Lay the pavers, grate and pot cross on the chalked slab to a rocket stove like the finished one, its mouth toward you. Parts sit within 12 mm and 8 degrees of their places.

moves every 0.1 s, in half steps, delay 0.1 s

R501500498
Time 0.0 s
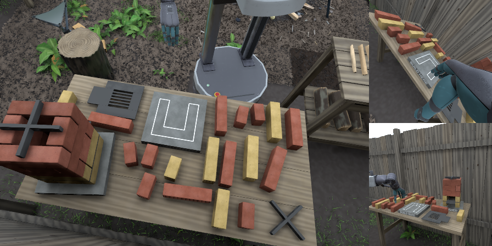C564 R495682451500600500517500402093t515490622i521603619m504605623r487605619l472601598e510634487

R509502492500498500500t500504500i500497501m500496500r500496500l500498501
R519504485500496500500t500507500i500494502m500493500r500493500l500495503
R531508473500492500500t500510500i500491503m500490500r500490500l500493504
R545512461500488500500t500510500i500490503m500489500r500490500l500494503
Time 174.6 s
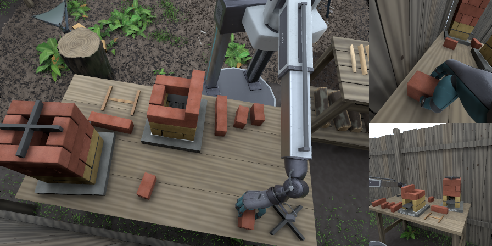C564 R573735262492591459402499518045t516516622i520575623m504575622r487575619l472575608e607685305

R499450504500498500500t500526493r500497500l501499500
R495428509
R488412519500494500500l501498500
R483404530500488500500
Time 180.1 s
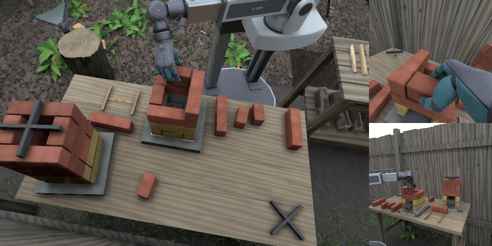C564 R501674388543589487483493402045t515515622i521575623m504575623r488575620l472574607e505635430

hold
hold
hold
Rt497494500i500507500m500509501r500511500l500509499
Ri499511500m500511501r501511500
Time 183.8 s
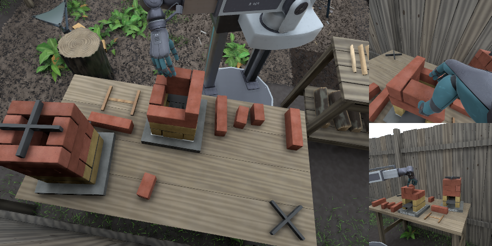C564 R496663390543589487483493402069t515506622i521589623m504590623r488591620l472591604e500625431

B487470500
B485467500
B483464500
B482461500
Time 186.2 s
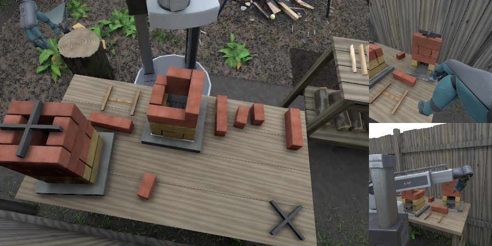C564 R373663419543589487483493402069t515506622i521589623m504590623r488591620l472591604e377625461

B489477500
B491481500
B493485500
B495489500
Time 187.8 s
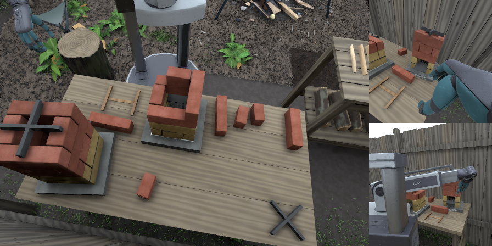C564 R372666416537592492495493400069t515506622i521589623m504590623r488591620l472591604e374627458

R590520449501478513500
R588522448500478515500
R589522444498478514500
R587522442498478514500
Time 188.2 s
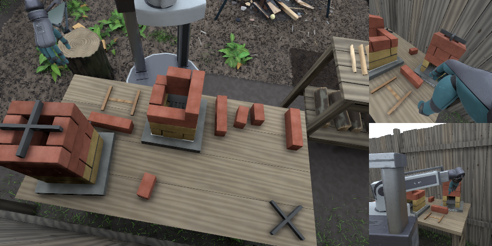C564 R391671405528596498512494401069t515506622i521589623m504590623r488591620l472591604e391629446

R586522439498478514500
R582522438496478513500
R581522436494478513500
R580524433494478513500
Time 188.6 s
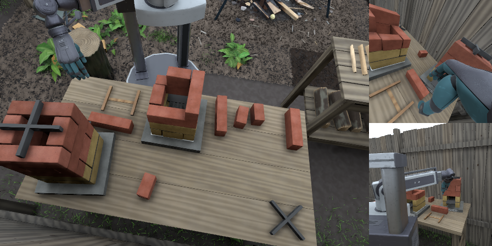C564 R410677392517598501530496405069t515506622i521589623m504590623r488591620l472591604e407632434

R576524432494476513500
R572524429494476513500
R572524425494478515500
R566524421492478512500
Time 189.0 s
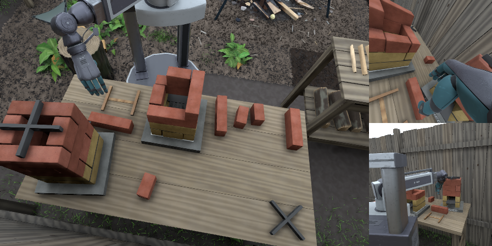C564 R426682378507600500547496412069t515506622i521589623m504590623r488591620l472591604e421635421

R563524420490476512500
R560526415490476512500
R558524415490478512500
R554524414491478510500
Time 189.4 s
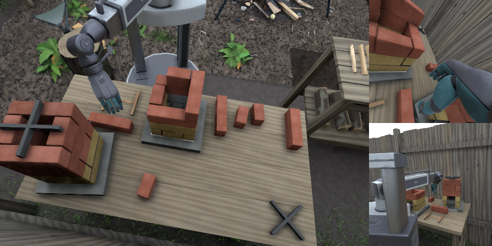C564 R440687360497600494562498422069t515506622i521589623m504590623r488591620l472591604e433639405

R548524412489478509500
R545524409488478511500
R543524410489478509500
R542526406487478509500
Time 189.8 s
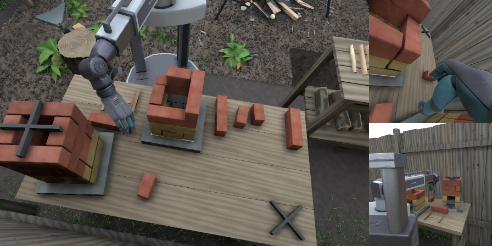C564 R452693341490598486575499434069t515506622i521589623m504590623r488591620l472591604e442643387

R537524407487478509500
R535524406487478509500
R534526404488478507500
R531530407488478507500
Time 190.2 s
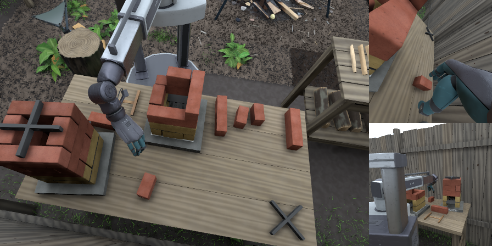C564 R461698320486596475585499448069t515506622i521589623m504590623r488591620l472591604e448648368

R528536408486480506500
R525548414488482505500
R521558421489482503500
R515566442491486502500
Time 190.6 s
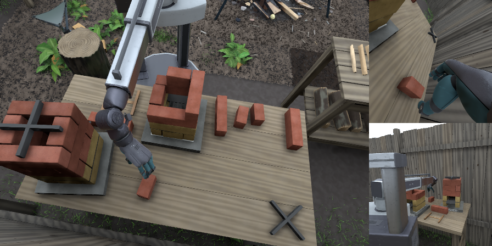C564 R468706300486593465593500462069t515506622i521589623m504590623r488591620l472591604e452656350

R509568463493492502500
R503556482
R500540494
R499520498
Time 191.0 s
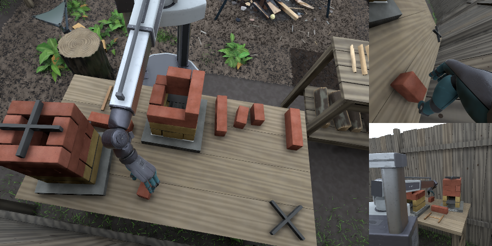C564 R470720291487591460595500469069t515506622i521589623m504590623r488591620l472591604e454669341

hold
R500500500
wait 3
R498500501
hold
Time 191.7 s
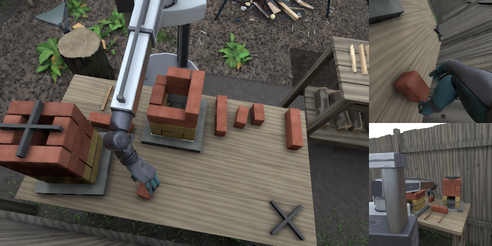C564 R470723291487591460595500469069t515506622i521589623m504590623r488591620l472591604e454672341

hold
hold
R501522496500498500500t500504500i500497500m500497500r500498500l500497501
R504544493500496500500t500505500i500495500m500495500r500496500l500496501
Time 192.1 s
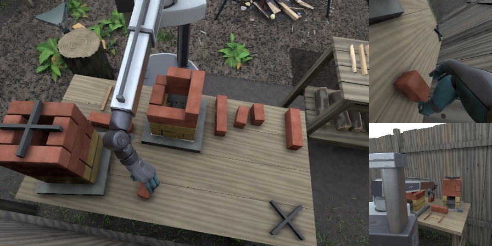C564 R470723291487591460595500469069t515506622i521589623m504589623r488591620l472591604e453672341

R504550495i500495500l500496501
R501544498i500494500m500495500r499496500
R501534498i500493500m500495500r499496500l500501500
R500526500t500502500i500494500m500495500r500496500
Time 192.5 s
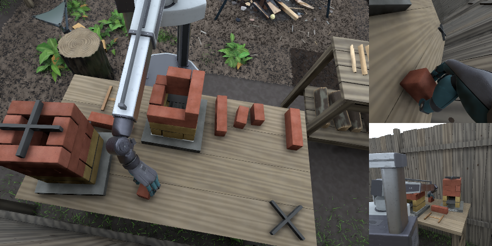C564 R471733290487591459595500470057t515511622i521582623m504583623r487586620l472586605e453680340

R500516500t500502500i500494500m500495500r500496500l500505498
R500510500t500503500i500495500m500494500r500495500
Rt500503500i500501500m500494500r500495500
Rt500504500i500501500m500499500r500495500l500505498
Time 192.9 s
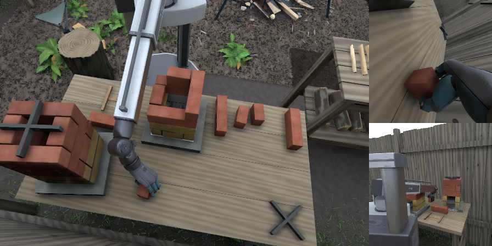C564 R471737290488591459595500470049t515513622i521577623m504577623r487580620l472591603e454684339

Rr500495500l500506498
R498500499t500500499i500499500m500498499r500494500l500506498
Rt500509499i500494500m500494499r500498499
Rt501519496i500489499m500491498r500496499l499500500
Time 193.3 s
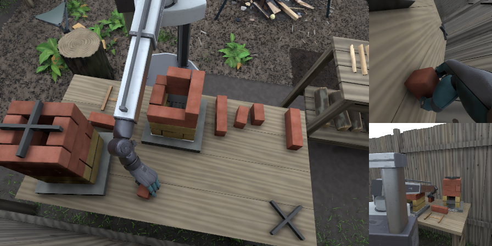C564 R471737290487591459596500470048t515515622i521578623m504577623r487577620l472597601e453684339

Rt501526494i500486499m500490498r500496499l500499500
Rt501524494
Rt501524494i499486498m500490498l500502499
Rl500504498
R500498500
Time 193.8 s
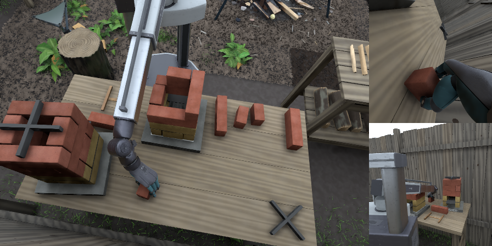C564 R471737290487591459595500470045t516517622i521577623m504576623r487576619l472597601e453684339

R498486499
R498470499
R501448502500502500500
R505428510500506500500
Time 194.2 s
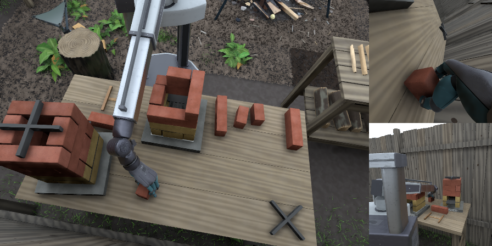C564 R470734290487591460595500470045t517516622i520576623m504576623r487575619l472600599e453682339

R510412522500512500500t499525493i500487498
R516404532500520500500
R521404542500528500500
R524410546500532500500
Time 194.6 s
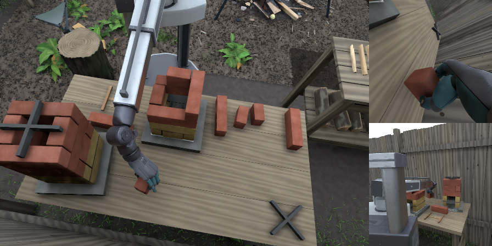C564 R473717294484591461592500461045t517516622i521576623m504576623r487575619l472600599e457666346

R525418549500536500500t498525493r501497500
R525424551500536500500
R527430551500536500500
R525434551500536500500
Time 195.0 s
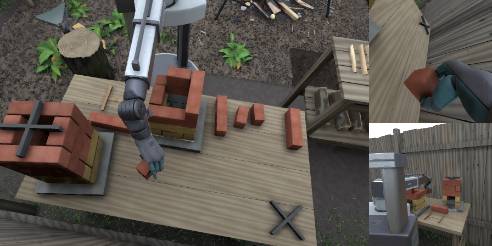C564 R478699305474591467579500438045t517516622i521576623m504576623r488575620l472600599e468651361

R525432549500536500500
R527430551500536500500t497524493r500496499
R525432551501536502500
R525432551502536501500
